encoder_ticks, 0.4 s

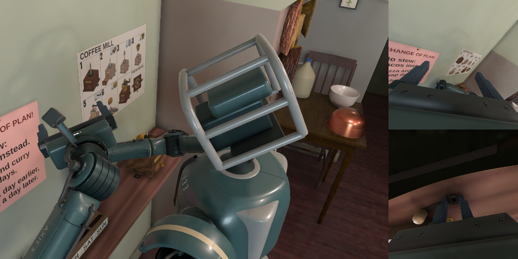R joints 59 22 -68 78 60 -93 51, 512 -106 17, 0 0 -100, -1 -100 0, 27. L joints 79 58 -21 141 77 -67 -118, 356 124 538, 74 -67 -7, -62 -73 29, 110. Torso joints 452. Base. Camera -56 584 901, 27 -81 -53, -92 -37 10
2717,2293,1278,2938,2728,993,2628,27,2950,2706,1814,3653,2919,1284,707,110,452,0,0,2048

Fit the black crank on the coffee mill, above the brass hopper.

2725,2297,1283,2951,2734,978,2631,12,2950,2706,1814,3653,2919,1284,707,110,452,0,0,2048
